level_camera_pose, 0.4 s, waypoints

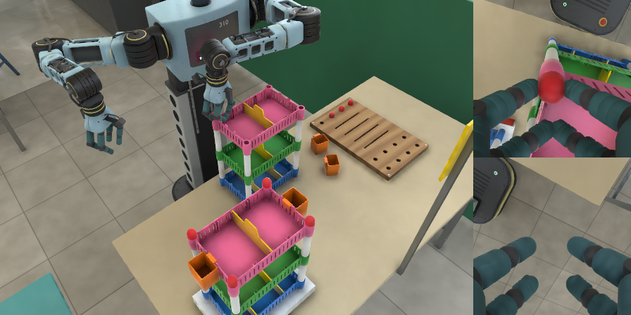R -419 819 823, 0 100 0, -40 0 -92, 23, tips 19 -20 131, 19 20 131, -19 20 131, -19 -20 131. L -93 815 926, -2 100 1, 57 0 82, 16, tips 19 16 130, 19 -17 131, -19 -5 127, -19 6 128. Base. Camera 1144, -4 74 68, 100 5 0
R395705456500600500460500408023t500500500i500500500m500500500r500500500 L477704481498600501557500582016t500500500i500500500m500500500r500500500 B500500500

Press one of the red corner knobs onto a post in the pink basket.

R395705456500600500460500408024 L477702481499600501557500582036t500512501i500489500m500483502r500516502
